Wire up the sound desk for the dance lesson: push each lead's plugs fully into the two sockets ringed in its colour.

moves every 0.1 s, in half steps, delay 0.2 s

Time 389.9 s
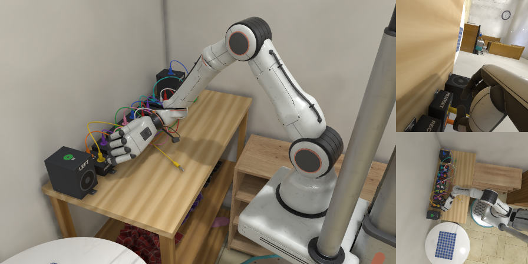C533 R425677477412547507488492401008t523546654i525587657m509563594r486559583l469557575e538569464

R558506521466514452500m500500503r500500503l501500502
R550510529466518452500m500500503r500500503l501500502
R547514534468520452500l500500502
R549514532470520452500r500499502l500500502
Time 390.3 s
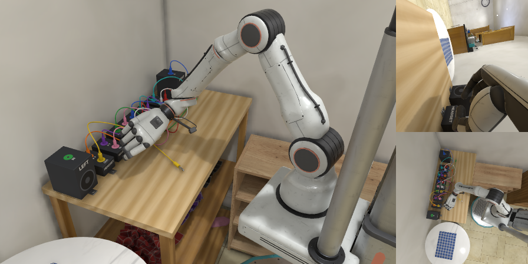C533 R442678478431573498475474407009t524546654i525589657m509563601r486559590l469556581e545564463

R550512529474522451500m500500502
R551512525476522450500m500499502r500499502l501499501
R551512525476524450500
R547512526478524452500
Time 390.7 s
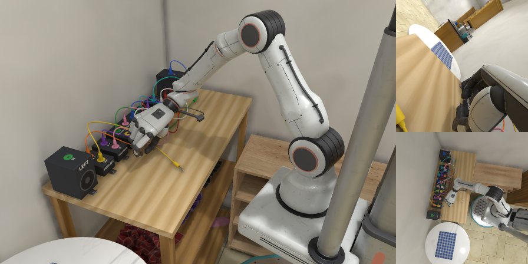C533 R453682484460591487451467419009t524546654i525589657m509562604r486558593l469556584e546566467

R547512524479524454500
R544512523481522455500
R539510520485520460500
R534510515488518466500
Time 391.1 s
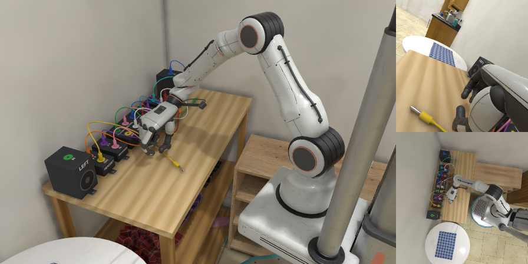C533 R465686489491596475427477435008t524546654i525589657m509561605r486557594l470555584e545568471

R531510511491514469500
R526512504495510477500
R522514499496508482500
R514508497
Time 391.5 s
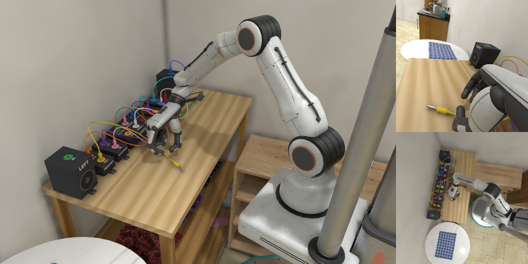C533 R474688492513593465415492448008t524546654i525589657m509561605r486557594l470555584e545571474

hold
R501498498502500500500
hold
hold
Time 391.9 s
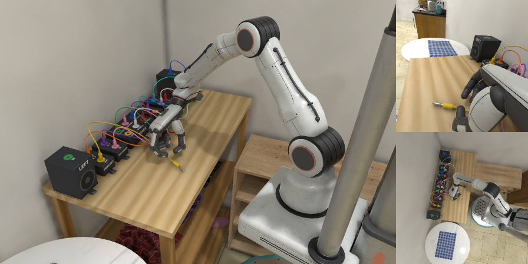C533 R477690492519591462413498451008t524546654i525589657m509561605r486557594l470555584e544572475

hold
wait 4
R511502485500496500500
R520506473500490500500
R523508468500488500500
